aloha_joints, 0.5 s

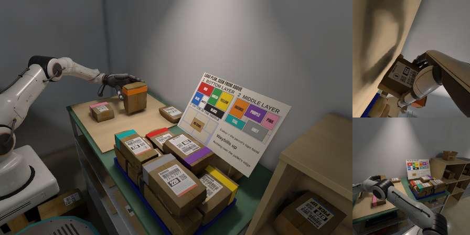R joints -35 61 56 -116 110 -2, 744 141 123, -13 -98 -17, 99 -13 -1, 130, tips 23 -11 177, 30 141 178, 6 141 178, -18 141 173, -39 147 146. Torso joints 476. Base. Camera 67 -735 625, 68 53 -51, 65 -76 8
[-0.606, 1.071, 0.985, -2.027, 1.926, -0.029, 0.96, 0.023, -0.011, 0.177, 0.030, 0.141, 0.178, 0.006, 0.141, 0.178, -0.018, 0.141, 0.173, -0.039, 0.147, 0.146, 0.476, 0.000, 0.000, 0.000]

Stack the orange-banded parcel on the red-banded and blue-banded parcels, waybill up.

[-0.590, 1.046, 0.976, -1.999, 1.951, -0.042, 0.85, 0.022, 0.014, 0.181, 0.029, 0.126, 0.180, 0.006, 0.134, 0.179, -0.018, 0.136, 0.173, -0.039, 0.147, 0.146, 0.477, 0.000, 0.000, 0.000]
